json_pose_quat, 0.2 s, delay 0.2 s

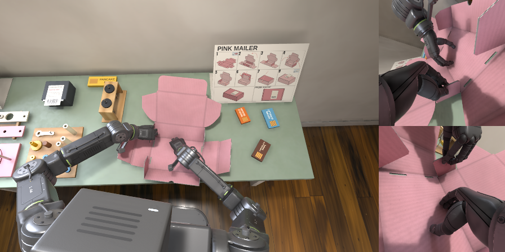R 433 4 14, 1 1 -100, 83 56 1, 49, tips 12 7 104, 18 69 105, 3 68 105, -11 71 102, -23 73 92. L 477 121 76, 39 -1 -92, -1 100 -1, 0, tips 11 -30 104, 20 -40 105, 3 -42 105, -11 -42 102, -23 -40 92. Base. Camera 133 -88 1042, 39 4 -92, 10 -99 0
{"right": {"position": [0.433, 0.004, 0.014], "rotation": [0.001, 0.470, 0.883, 0.005], "gripper": 0.049, "thumb": [0.012, 0.007, 0.104], "index": [0.018, 0.069, 0.105], "middle": [0.003, 0.068, 0.105], "ring": [-0.011, 0.071, 0.102], "little": [-0.023, 0.073, 0.092]}, "left": {"position": [0.477, 0.121, 0.076], "rotation": [0.199, -0.006, 0.980, -0.005], "gripper": 0.000, "thumb": [0.011, -0.030, 0.104], "index": [0.020, -0.040, 0.105], "middle": [0.003, -0.042, 0.105], "ring": [-0.011, -0.042, 0.102], "little": [-0.023, -0.040, 0.092]}, "base": [0.000, 0.000, 0.000]}

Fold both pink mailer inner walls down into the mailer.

{"right": {"position": [0.432, 0.002, 0.002], "rotation": [0.001, 0.470, 0.883, -0.001], "thumb": [0.012, 0.010, 0.104], "index": [0.018, 0.070, 0.106], "middle": [0.003, 0.070, 0.106], "ring": [-0.011, 0.072, 0.102]}, "left": {"position": [0.441, 0.122, 0.051], "rotation": [0.217, -0.006, 0.976, -0.006], "thumb": [0.016, -0.051, 0.095], "index": [0.017, -0.030, 0.100], "middle": [0.004, -0.037, 0.102], "ring": [-0.010, -0.040, 0.101], "little": [-0.023, -0.040, 0.091]}}
